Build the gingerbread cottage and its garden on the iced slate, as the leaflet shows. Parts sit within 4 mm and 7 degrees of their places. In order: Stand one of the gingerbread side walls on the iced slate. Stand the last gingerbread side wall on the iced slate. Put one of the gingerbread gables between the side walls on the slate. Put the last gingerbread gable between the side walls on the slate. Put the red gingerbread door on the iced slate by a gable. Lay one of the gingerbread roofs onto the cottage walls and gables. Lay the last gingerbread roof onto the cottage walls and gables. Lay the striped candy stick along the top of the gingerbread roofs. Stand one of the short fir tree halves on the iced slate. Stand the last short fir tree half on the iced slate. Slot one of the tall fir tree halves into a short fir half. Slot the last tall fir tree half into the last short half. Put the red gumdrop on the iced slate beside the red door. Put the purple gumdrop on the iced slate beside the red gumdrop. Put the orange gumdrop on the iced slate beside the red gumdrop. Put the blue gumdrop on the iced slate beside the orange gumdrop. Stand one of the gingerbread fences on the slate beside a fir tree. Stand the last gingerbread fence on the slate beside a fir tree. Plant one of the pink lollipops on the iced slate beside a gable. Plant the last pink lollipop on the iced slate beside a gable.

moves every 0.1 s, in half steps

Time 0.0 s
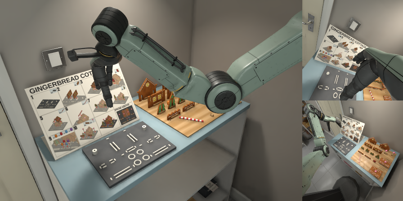C530 R457587411500600500461500592115t519487648i527625649m505626650r484626645e544577389

hold
Rm500498500
Ri497500500m500477498r500488501
Ri495500500m501448482r500451492
Ri493500499m502435455r502430465
Rm502453450r503440438
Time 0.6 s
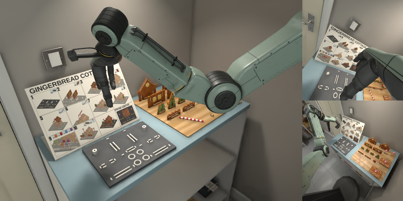C530 R457587411500600500461500592086t519487648i521622649m506563619r484563624e544577389

Rm502480464r504472444
hold
Rm500498492
Ri500501500m500499494
R507502507t500503501i500497500
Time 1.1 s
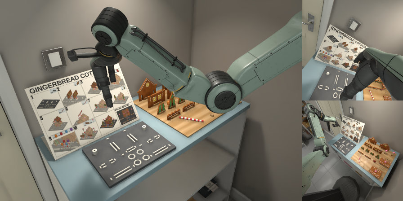C530 R457587411500600500461500592080t520487647i520621650m508552590r487549580e544577389

R515504516501498501500t500507501i500494500
R525506526501496501500t500510501i500491500
R532508533500496500500t500511500i500490500
R539510543500496500500t500510500i500490500
R545512551500494500500t500510500i500489500
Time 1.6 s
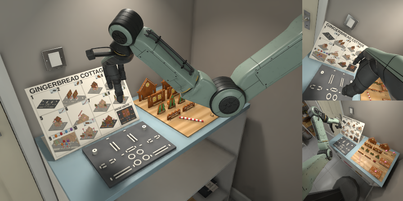C530 R466589420499600501458499591058t520502649i520606650m508552590r487549580e550584393

R548514554500494500500t500511500i500489500
R551514556500494500500t500511500i500489500
R552514558500494500500t500511500i500489500
R552514558500494500500t500510500i500489500
R552514558500494497500t500510500i500489500
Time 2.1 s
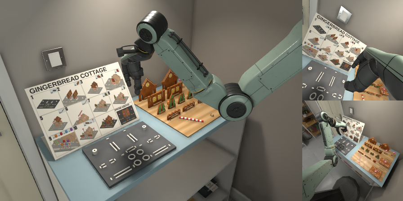C530 R480593435498600500452499588033t520518649i520588650m508552590r487549580e561594402

R554514557500494497500t500510500i500489500
R551514556t500510500i501489500
R551514556499496499500t500510500i500494500
R552514558499494499500t500510500i501495500
R552514558501494499500t500503499i500495499
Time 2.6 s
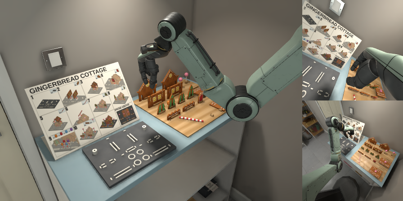C530 R495597451499600500448500585012t520533649i521576650m508552589r487549580e571600409

R552514558501494499500t501515496i503481495m500500497r500500497
R552514558500494500500t500501500i500499500m500501500r499500500
R552514558500494500500t499501501
R552516558500494500500t499499501i499504501r500500501
R552514558500494500500t501515496i502486495m500500497r500500497
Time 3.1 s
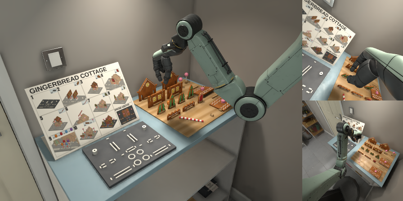C530 R509601467499600500442500582005t519538648i521571649m508553589r486549580e582605416

R551514556501494499500t500501500i499502500m500499500r501500500
R552514555501494499500i499507502r500500501
R554514557500494500500m500500502
R551514556500496500500
R548514554500496500500
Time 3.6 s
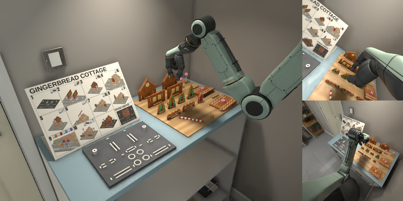C530 R522604481500600500438500579006t519538648i521574650m508552590r486549580e592607421

R540514545500496500500
R533516538500496500500
R523520525
R512522513
R504518504
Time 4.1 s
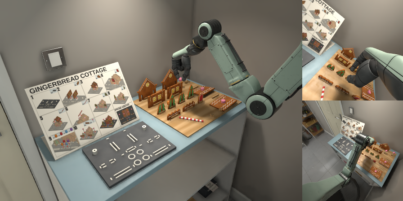C530 R530610489500600499436500577006t519538648i521574650m508553590r486549580e598609423

hold
hold
R500500503
R501506516
R502514531503502500500
R503522550503504500500
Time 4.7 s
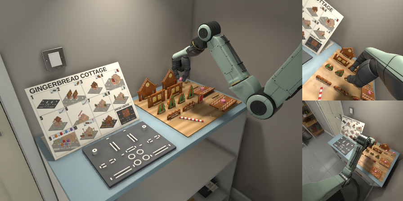C530 R530612493500600500437500577006t519538648i521574650m508553590r486549580e598609423

R503526561503504503500
R504530574503506503500
R505534581503508503500
R505536586503508503500
R505538586506508503500
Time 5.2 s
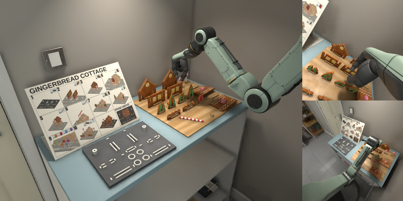C530 R532621513498600501441498581006t519538648i521574650m508553590r486549580e598606431

R504536585506508503500
R505534581506506503500
R504534571506506503500
R501536554
R496534528
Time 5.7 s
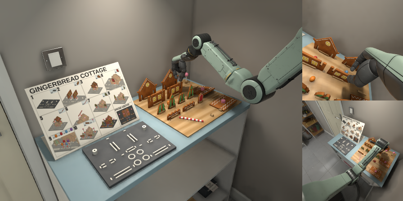C530 R533631534497600504445495584006t519538648i521574650m508553590r486549580e597602439

R494530508503502500500
R494518500
hold
R499500499501500501500
hold
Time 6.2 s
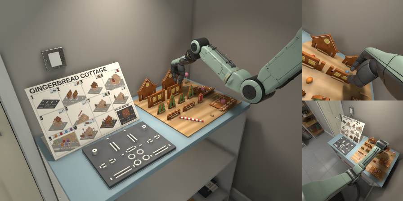C530 R532635535496600505446494584006t519538648i521574650m508553590r486549580e597602439

R499502499
R494516494
R488530490
R485536490
R486532491
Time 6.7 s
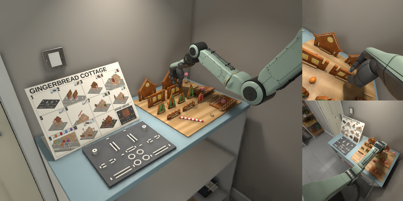C530 R529640533497600505446494584006t519538648i521574650m508553590r486549580e597603437

R492520494
hold
hold
hold
Rt500501500i500498500
Rt500504500i500495500
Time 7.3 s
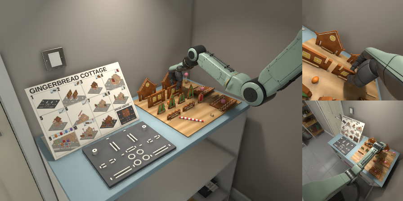C530 R528643532496600505446494584006t519538648i521574650m508553590r486549580e597603436

hold
Rt500504500i501495500
Rt500504500i501495500
Rt500504500i501495500
Rt500504500i501494500
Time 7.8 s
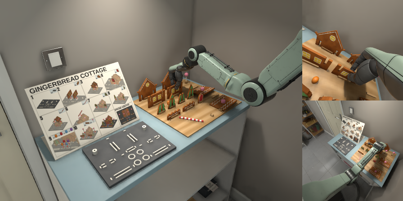C530 R528643532496600505446494584000t519544649i522567651m508553590r486549580e597603436

Rt500502499i500497499
Rt501506498i501493497m500500497r500500498
Rt501510496i502489495m500499496r500500496
Rt502513496
Rt501515496i501491496m500500496r500500496
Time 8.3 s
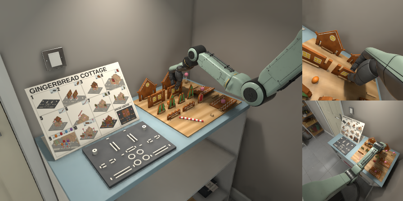C530 R528643532496600505446494584000t520545648i523565650m508552586r486549576e597603436

Ri501488496m500500496r500500497
Ri502486496m500500496r500500497
Rt502511497m500500496r500501497
R500496500
R500480500m500500496r500501497
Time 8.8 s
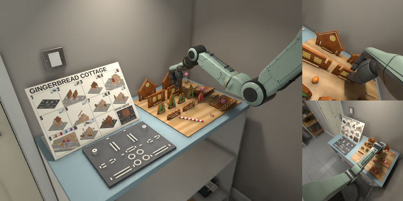C530 R528642532496600505446494584000t519545649i522565651m508552580r486550572e597603436

R500458500
R500436500m500501497r500501497
R499420499
R496408493500498500500
R492402486499494501500m500501499r500501499
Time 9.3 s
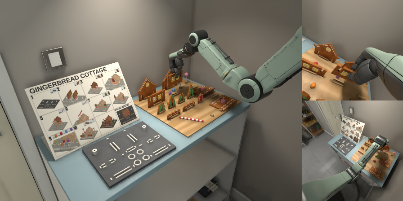C530 R528622531496600506445493583000t519545649i522565651m508553576r486551568e595601439

R484404471497488503500
R474414455498482504500
R463432438500476506500
R455452427500470508500
R450476418498466510500
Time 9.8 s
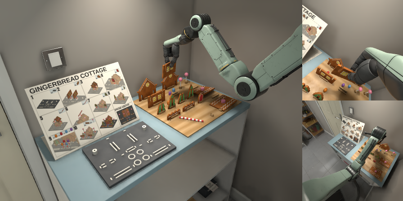C530 R518603516488599505429488570000t519545649i522565651m508554576r486552568e591599440

R448492414498464510500
R448506414498464510500
R448514414498464510500
R446518414497464511500
R447520415498464513500
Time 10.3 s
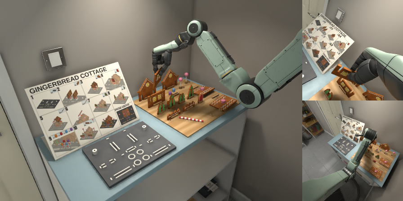C530 R503605493479598499412481543000t519545649i522565651m508554576r486552568e591603432

R448524414500464511500
R448526414498464510500
R447530415497464511500
R447532418498464513500
R448534419500466511500
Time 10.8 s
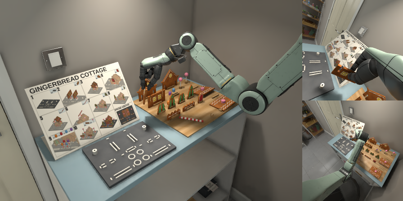C530 R488613470471595491405472511000t519545649i522565651m508554576r486552568e591605425

R450538418498466510500
R450542418497466511500
R450542418498466513500
R450542421500468511500
R450544421500468511500
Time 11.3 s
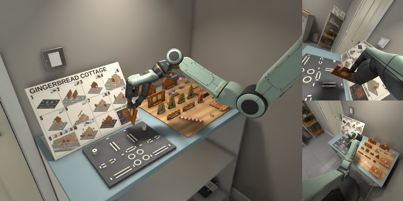C530 R473623447467592481409464482000t519545649i522565651m508554576r486552568e587605421

R450544421498466510500
R451544422498468510500
R455540432498472510500
R465538445500476508500
R478536465500486506500t503512496
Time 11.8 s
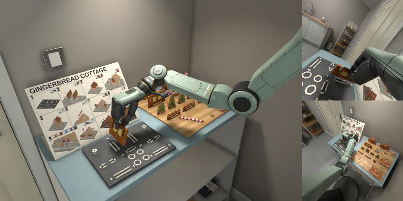C530 R461634429466590472420457459000t519545649i522565651m508554576r486552568e578601420

R490536484500494503500
R497524494
hold
hold
hold
R501502501
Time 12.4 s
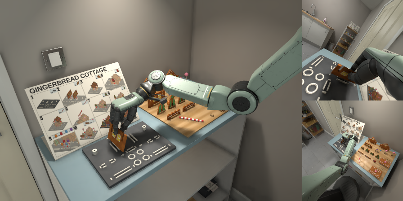C530 R461638428466590471421456458000t520545649i522565651m508554576r486552568e577601420

R499506501497502500500
R497510503496502501500
R497510503
R499508501
hold
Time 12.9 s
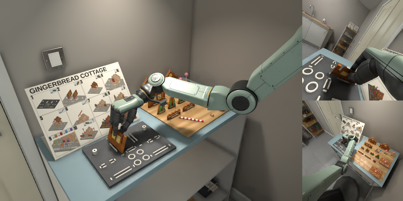C530 R460641428465589470421455459000t520545649i522565651m508554576r486552568e577601421

R500502500
hold
R499500501
hold
R500500500501500501500
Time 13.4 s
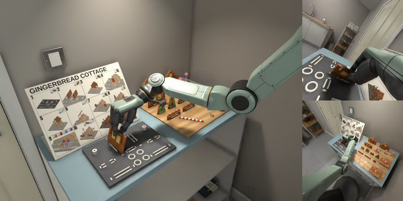C530 R460641428465589470421455459000t520545649i522565651m508554576r486552568e576600421

R503500497503500503500
R506502497504500504500
hold
R503500500501500499500
R496498498506500492500
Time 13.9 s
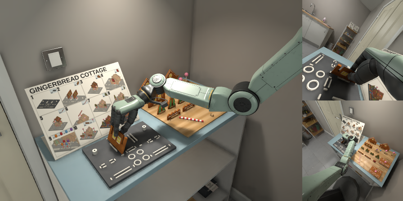C530 R461642428465589473421456458000t520545649i522565651m508554576r486552568e578601420

R492496494512500486500
R489496491515500483500
R489498488513500482500
R490498490513500482500
R489498491513500485500
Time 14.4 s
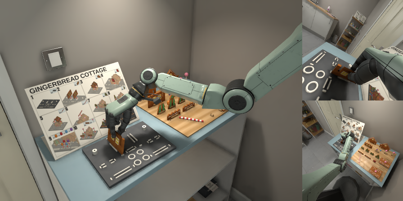C530 R458641426479597484415474453000t520545649i522565651m508554576r486552568e572598419

R489498491513500485500
R489498491513500485500
R489500491513500485500
R489500491512500486500
R494502494507500490500
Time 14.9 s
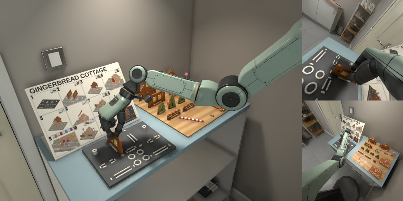C530 R456642424493600495413491452000t520545649i522565651m508554576r486552568e565594417

hold
R500500500
hold
hold
Rt502507498i501492497
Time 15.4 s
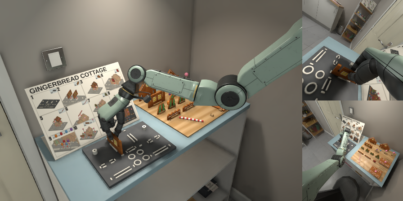C530 R456642424494600495413492451000t520545649i522565651m508554576r486552568e564593417

Rt500501500i500499500
R501498501t500499500i500501500
hold
Rt500499499i500500499
Ri500504500
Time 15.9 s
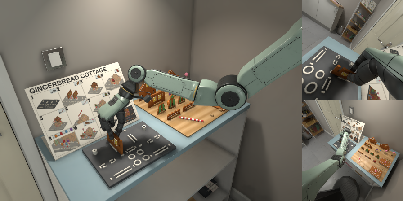C530 R456642424494600495413492451000t519541649i522564651m508554576r486552568e564593417

Rt501498499i499509499
R501496499t501494500i498517499m500499506r500498505
R501480499i498515497m500499507r500499506
R501460501t500497500i499506499m500501507r500499506
R503440506500502500500t500501500i500498500m500500505r500499506
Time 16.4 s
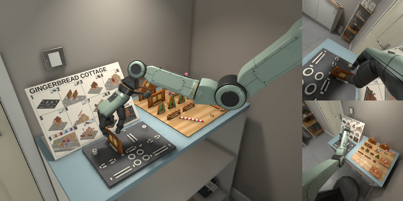C530 R456635424493600495413492452011t520536648i521579649m508554583r486550574e564593417

R508428514501508499500i500495501m500501504r500499506
R520432536501518499500r500499505
R532448557499528499500m500500503
R539474570499532499500
R541494575500534500500
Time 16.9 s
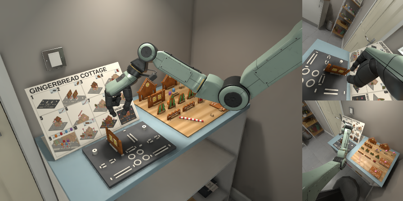C530 R463622438493600497404492472008t520537649i521575650m508553588r486549580e568595419

R541506575500536500500m500499502
R541508572500538497500
R542508573500536497500
R541508575501536499500
R541508575501536499500
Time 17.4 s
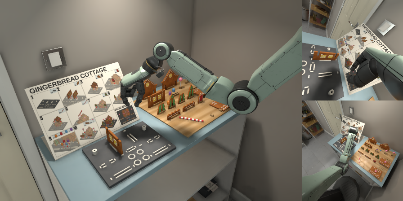C530 R475624458493600499400493507007t520537649i521575650m508552589r486549580e578601421

R542510573501536499500
R541508575501536499500
R541508572501536499500
R541508572501536499500
R541508575501536499500
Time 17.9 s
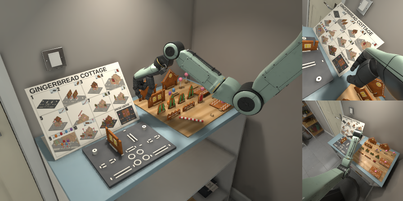C530 R487626478494600501409494540007t520537649i521575650m508552589r486549580e584604423

R539508573501536499500
R541508572501536499500
R542508573501536499500
R542508573501536499500
R539508573501536499500
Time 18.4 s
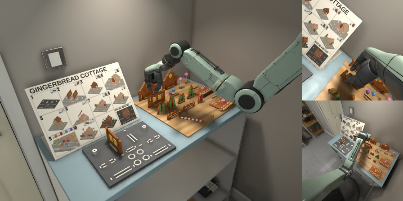C530 R498629499495600503428494569007t520537649i521575650m508552589r486549580e587604426

R536508570501536499500
R535508563501532499500
R527512552501526499500
R513522531503516500500
R501530510503508500500
